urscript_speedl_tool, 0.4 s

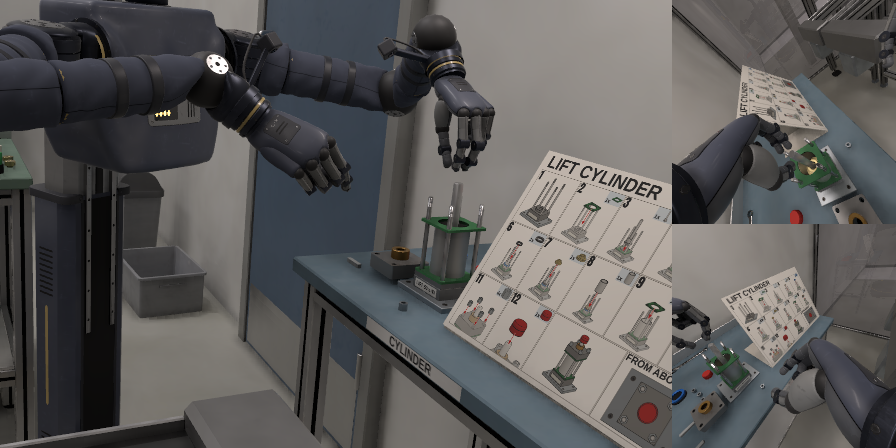R 16 222 1053, 48 71 52, 73 0 -68, 12, tips 15 28 125, 15 66 126, 6 43 74, -10 40 66, -21 39 59. L 206 204 1194, 3 100 -7, -45 8 89, 18, tips 15 -32 123, 23 -64 125, 6 -65 124, -10 -40 65, -21 -39 58. Base. Camera 427, 2 26 97, 100 -9 0

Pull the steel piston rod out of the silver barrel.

speedl(in_tool([0.000, 0.000, 0.000, 0.00, 0.00, 0.00]), a=5) # right
rq_move(224) # right
set_thumb([0.000, 0.000, 0.000]) # right
set_index([0.000, 0.000, 0.000]) # right
set_middle([0.000, 0.000, 0.000]) # right
set_ring([0.000, 0.000, 0.000]) # right
set_little([0.000, 0.000, 0.000]) # right
speedl(in_tool([-0.006, -0.029, 0.019, 0.00, 0.00, 0.00]), a=5) # left
rq_move(183) # left
set_thumb([-0.004, 0.037, 0.012]) # left
set_index([0.002, -0.020, 0.004]) # left
set_middle([0.000, -0.015, 0.008]) # left
set_ring([0.000, 0.000, 0.006]) # left
set_little([0.000, 0.000, 0.005]) # left
set_base([0.000, 0.000, 0.000])
